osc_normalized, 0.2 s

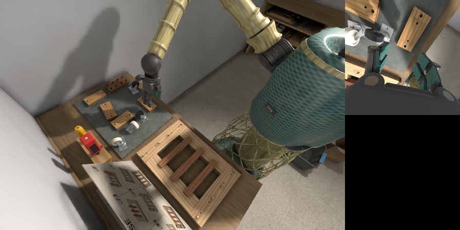R 682 -308 974, 1 1 -100, -81 -58 -1, 71. Base. Camera 821 259 1652, -25 -52 -81, -94 33 8

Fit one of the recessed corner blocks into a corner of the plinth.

[0.059, -0.168, 0.001, -0.004, -0.003, -0.136, -0.27, 0.000, 0.000, 0.000]
